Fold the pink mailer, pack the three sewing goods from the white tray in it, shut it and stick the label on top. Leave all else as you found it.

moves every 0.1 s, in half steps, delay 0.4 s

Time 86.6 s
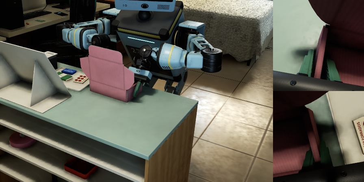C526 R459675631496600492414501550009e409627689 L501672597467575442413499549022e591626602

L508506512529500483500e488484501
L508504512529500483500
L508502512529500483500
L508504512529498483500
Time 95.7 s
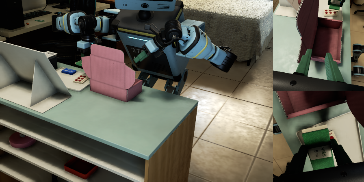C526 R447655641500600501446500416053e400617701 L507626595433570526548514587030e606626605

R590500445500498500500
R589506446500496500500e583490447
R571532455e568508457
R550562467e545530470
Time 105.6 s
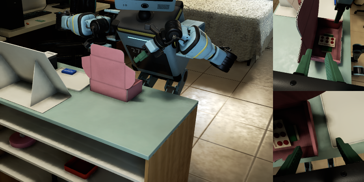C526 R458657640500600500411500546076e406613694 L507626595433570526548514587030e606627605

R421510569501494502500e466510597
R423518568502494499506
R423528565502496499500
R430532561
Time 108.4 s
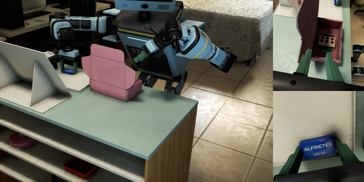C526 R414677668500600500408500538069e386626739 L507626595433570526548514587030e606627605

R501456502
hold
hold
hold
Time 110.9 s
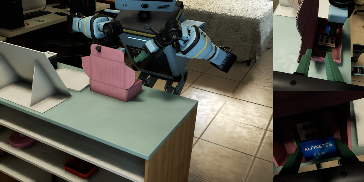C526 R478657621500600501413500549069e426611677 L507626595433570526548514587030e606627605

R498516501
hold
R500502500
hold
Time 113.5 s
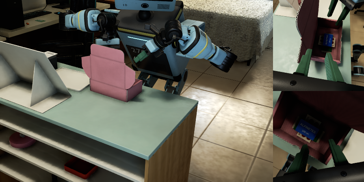C526 R471648626507597477403502475045e412611688 L507626595433570526548514587030e606627605

R483484514488464501496 L499500498
R479480512487464499500 L488502486502502499500
R473478503484466498500 L478504474505502497500
R462472489482470498500e474506537 L472504468505502497500
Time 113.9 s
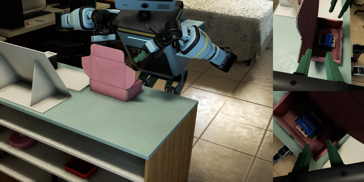C526 R468645629514595472414497450034e406613693 L507626595433570526548514587030e606627605

R452466482476472497494 L471506471505502497500
R447460478472474494500 L472514483505500497500
R445458474473476492500 L471520496505500497500
R445462467474478493500 L470528506505500497500
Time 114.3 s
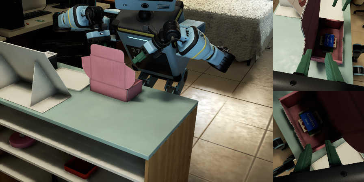C526 R463640631522592467430491429030e401616700 L505626592434570528549512586030e602626604

R443470458477480494500 L472530512505500497500
R446490444484486494500 L473532513505500497500
R452512436490492492500 L471532514505500497500
R470550451e505530489 L473532513505500497500e483506497
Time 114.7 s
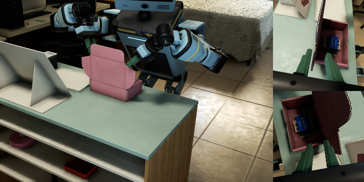C526 R452632626533583455444479420024e396619708 L499629588436570531550507586030e594627602

R486576476498500497500e496536505 L474530512504500499500
R496556493 L484516508503500501500
hold
L500500500
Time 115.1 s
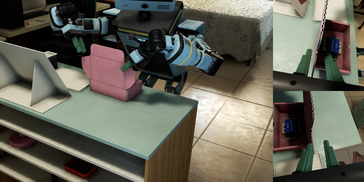C526 R440630615542575449452471417024e396624707 L492636591438571534550503586030e590630602

hold
L500500500500500500479
R499502506500502500500 L497498499
R501502509500504500500 L496498501500500500474
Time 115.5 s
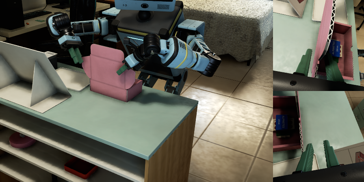C526 R438640612543574449452471417024e395629707 L489640593439571536550500586030e588631601

R502500511
R504500509502500499510
R506500513505500497500 L500504500
R511500517508500494519 L500506500
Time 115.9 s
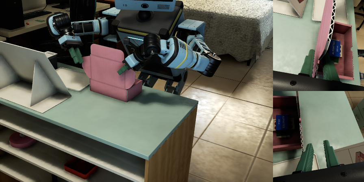C526 R438640612543574448452471418024e395629708 L489640593439570536550500586012e588631601

R522500519512500489500 L499508498
R532502515515498483500
R545504506516496480500 L498508497
R552506499516498480490
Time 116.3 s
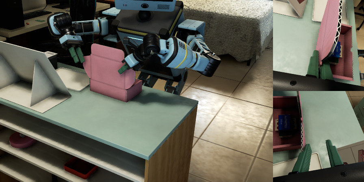C526 R439640615543574449450472418034e394629709 L488640593439570536551500586002e588631601

R555506492513500479500
R547504488511500481483
R537504480508500487500
R529502476504500495490e516492473
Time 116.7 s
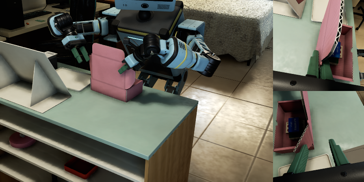C526 R444641618550575456449484416047e395630708 L488640593439570537552500586003e588631601

R521500474
R514500478500500500480
hold
R502500496
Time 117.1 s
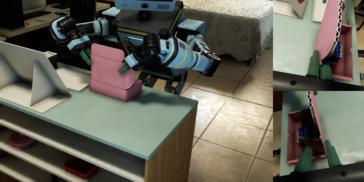C526 R453642617560571463448499414029e399633702 L488640593438570536550500587002e588631601

hold
hold
R501504497
R501506497
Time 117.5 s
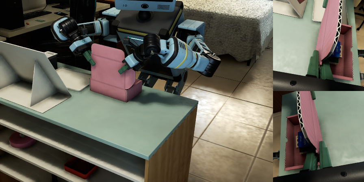C526 R457642612561571464448501414006e401631699 L488640593438570536550500586002e588631601

R502506496
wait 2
L498504501502500499521
L503496498500500500500
L523472487495500503500
L545446477489500505500
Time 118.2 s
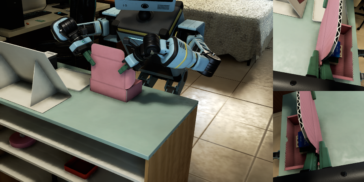C526 R457642612561571464449501414006e401632699 L488640593439570535550501586002e588631601

L553440472487500506500
L546448467484500506500
R499506498 L524468457479498504500
L505486453473498503500e507480503
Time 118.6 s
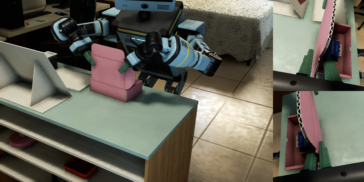C526 R457642612561571464449501414006e401632698 L492636591438571534550503586023e589630601

L495506456474498501500
L493522464478498500500
L494554477487500502500
L500570493496500501511
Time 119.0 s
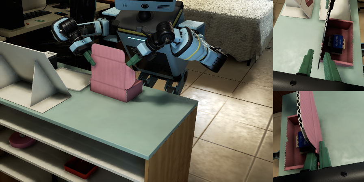C526 R457642612561571464449500414006e401632699 L499626585435572525549515586023e594626602

L508550512503500498500
L513516527508500494518
L509502535516500494500
L499504539521502496500
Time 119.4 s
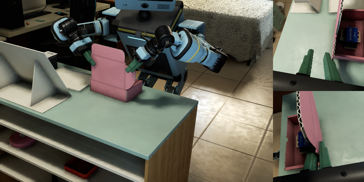C526 R457642612561571464449500414006e401631699 L498634577434574513548529583023e595626602

L486504543524502496500
L476504547527502497490e479498494
L469504544527500497500e478504496
L467504534522500497485e470506494
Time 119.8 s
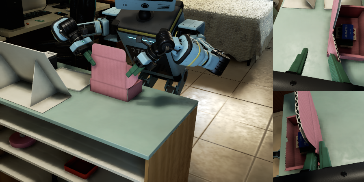C526 R457642613562571465450500413006e401631699 L500638582436575519549521585046e598630603

L465504523513500498500e471504496
L466502513504500499490e473500496
L470500506e476498497
L473500503503500501480
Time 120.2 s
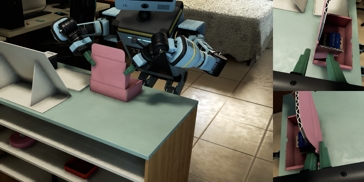C526 R457642612561571464449501414006e401632699 L496639591438572532550504586030e595631602

hold
L496500501
R502506496 L497500499
hold
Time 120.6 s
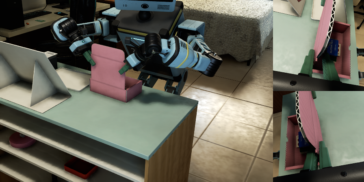C526 R457642612561571464449500414006e401632699 L490640594439571535551500586019e589631601

L497504499
L497506499
hold
L497508499
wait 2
R502502496498502501522
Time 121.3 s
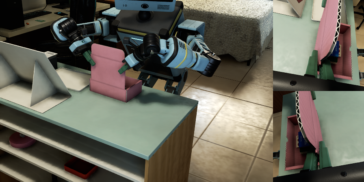C526 R457642612561571464449501414006e401632699 L489640593439571536551500586006e588631601

R502498496498502501540
R501498502500502500540
R500498507
R495494518
R489486527498500501500
R467468534493500507500
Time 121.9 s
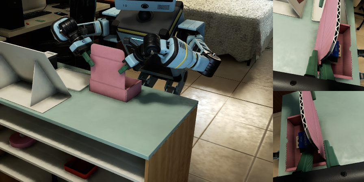C526 R457642612561571464449500414031e401632699 L489640593439570536551500586006e588631601

R455452537489500512489
R463448527490502521500
R480454513493504529487
R491456504494506535500
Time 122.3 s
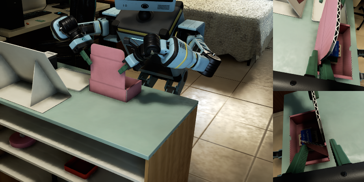C526 R456641616560571463448500414050e399631702 L489640593439570536551500586006e588631601

R494456502494506535490e512436492
R499456498494506535500
R502458492494508535492
R512460478493508536500
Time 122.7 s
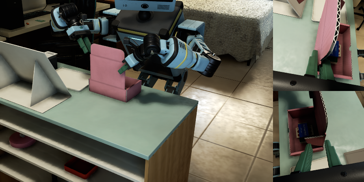C526 R449629622546577456448483416029e396624707 L488640593438570536551500586006e588631601

R520460465492510534490
R524462460491512533500
R526464459491512533500
R537476454492512532500
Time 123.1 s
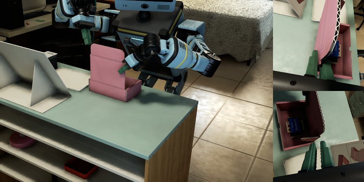C526 R449619621522584451451466420010e399611704 L488640593438570536551500586006e588631601

R549490448493512529500
R561506440493514526500
R569516437493514526500e592472446
R573522437493514526500
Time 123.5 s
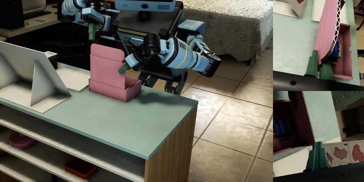C526 R454611612497583445455450426000e410600695 L488640593438570536551500586006e588631601

R569520445492514524500
R544526468496508515500
R519530497
R511524519
